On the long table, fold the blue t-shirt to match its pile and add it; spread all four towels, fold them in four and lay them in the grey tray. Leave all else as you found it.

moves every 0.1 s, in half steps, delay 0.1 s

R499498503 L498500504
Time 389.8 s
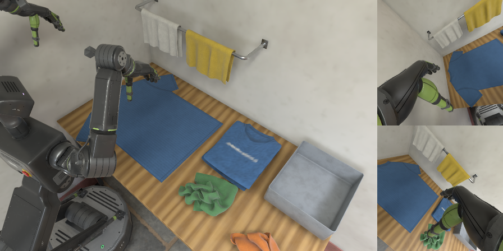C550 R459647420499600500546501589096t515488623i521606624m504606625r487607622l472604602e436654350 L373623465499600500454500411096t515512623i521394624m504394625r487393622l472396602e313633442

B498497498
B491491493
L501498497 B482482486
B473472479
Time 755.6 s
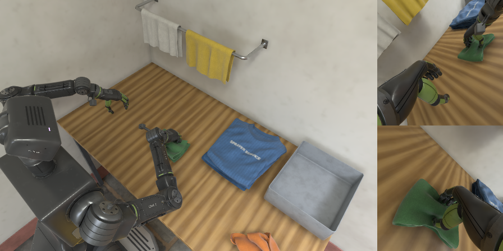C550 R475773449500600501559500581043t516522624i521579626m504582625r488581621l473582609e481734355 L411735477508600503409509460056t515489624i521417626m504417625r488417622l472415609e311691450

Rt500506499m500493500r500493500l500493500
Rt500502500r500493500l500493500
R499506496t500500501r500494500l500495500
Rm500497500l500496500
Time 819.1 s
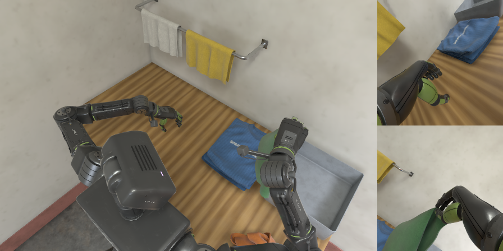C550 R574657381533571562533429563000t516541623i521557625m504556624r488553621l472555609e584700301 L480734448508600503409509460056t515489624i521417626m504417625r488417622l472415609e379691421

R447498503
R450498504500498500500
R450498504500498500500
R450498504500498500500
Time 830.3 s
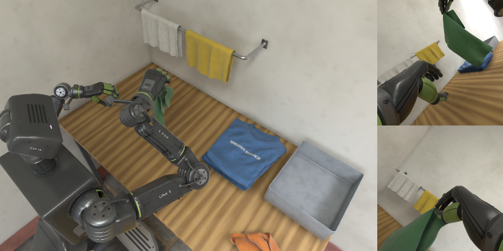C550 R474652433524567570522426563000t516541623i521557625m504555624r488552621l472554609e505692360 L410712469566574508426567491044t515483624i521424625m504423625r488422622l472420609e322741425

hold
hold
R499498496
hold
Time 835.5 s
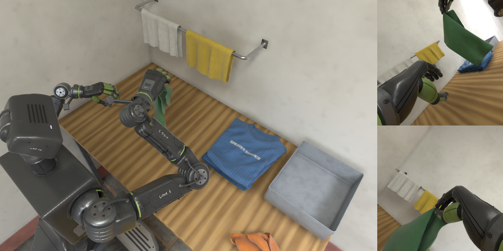C550 R474652433524567571522426563000t516541623i521557625m504555624r488552621l472554609e505692360 L410712469566574508426567491044t515483624i521424625m504423625r488422622l472420609e322741425

hold
hold
hold
hold
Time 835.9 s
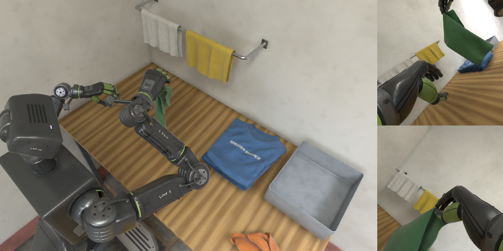C550 R474652433524567571522426563000t516541623i521557625m504555624r488552621l472554609e505692360 L410712469566574508426567491044t515483624i521424625m504423625r488422622l472420609e322741425

hold
hold
hold
hold
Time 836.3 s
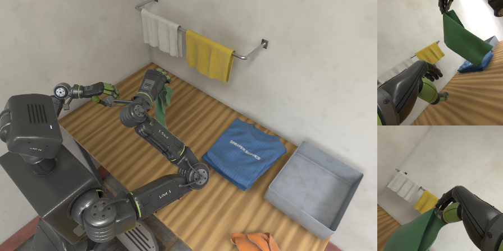C550 R474652433524567571522426563000t516541623i521557625m504555624r488552621l472554609e505692360 L410712469566574508426567491044t515483624i521424625m504423625r488422622l472420609e322741425

hold
hold
hold
hold
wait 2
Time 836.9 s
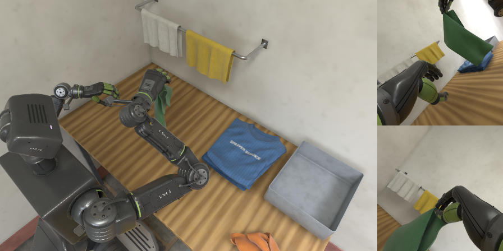C550 R474652433524567571522426563000t516541623i521557625m504555624r488552621l472554609e505692360 L410712469566574508426567491044t515483624i521424625m504423625r488422622l472420609e322741425

hold
hold
hold
R503496505500502500500 L506500501494496499500
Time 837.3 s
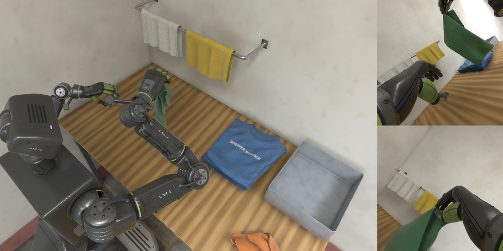C550 R474652433524567570522426563000t516541623i521557625m504555624r488552621l472554609e505692360 L410712469566574508426567490044t515483624i521424625m504423625r488422622l472420609e322741425

R507494514500504500500 L512500507489492498500
R509494518502506499500 L514500510486490497500
R509494518502506499500 L515502512484490498500t500501500i500499500
R508492519502506499500 L517502511483490497500
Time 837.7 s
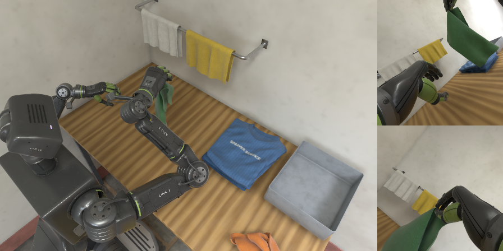C550 R476651438527567569524425562000t516541623i521557625m504555624r488552621l472554609e504691362 L413713472567574504429566477045t515483624i521423625m504423625r488422622l472420609e324742425

R508490519502506499500 L515502509483488497500
R508492519503506501500 L515502509483488497500
R509494521501506502500 L518500510483488497500m500499500
R510494522500508500500 L521502510482486498500
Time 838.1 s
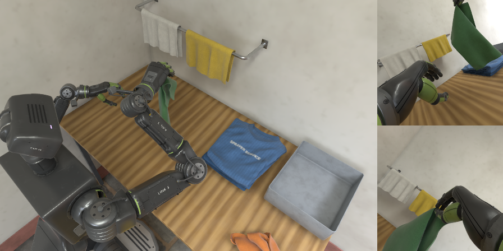C550 R478650443530566568527425560000t516541623i521557625m504555624r488552621l472554609e502690364 L417714474569572501433564462046t515484624i521423625m504423625r488422622l472420609e326743426

R510492522502508499500 L520502508482486498500
R508492523502508499500e499482506 L520502508481484496500
R509492525502508499500e503470501 L523502509478484495500l500499500
R511492524502508499500e501474502 L523502506476484496500
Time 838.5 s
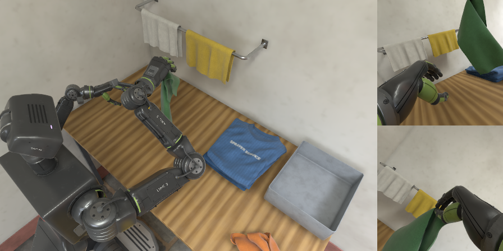C550 R480649449535566567530425558000t516541623i521557625m504555624r488552621l472554609e502686366 L421715477571570498439559447046t515484624i521423625m504422625r488422622l472420609e331744427

R509492525503508501500 L523502506476484496500
R509492528503510501500 L522502505475482495500
R507492529502510499500 L522502505475480495500t500501500i500499500r500499500
R506492527502510499500 L522502500473482496500
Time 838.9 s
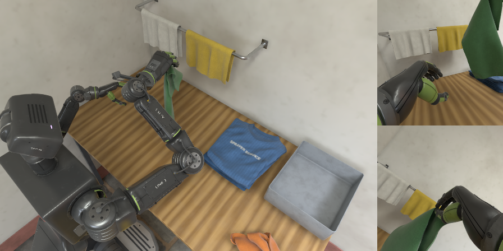C550 R482648456540565565534424555000t516541623i521557625m504555624r488552621l472554609e499683369 L427716479574567494451548427046t515484624i521422625m504422625r488422622l472419609e337747427

R508492526502510499500 L522500497472482494500
R506492524502510499500 L520500494474480493500e547518488
R504494524502510499500 L521498491476478492500m500499500e549520480
R504494524502510499500 L518500488481476486500
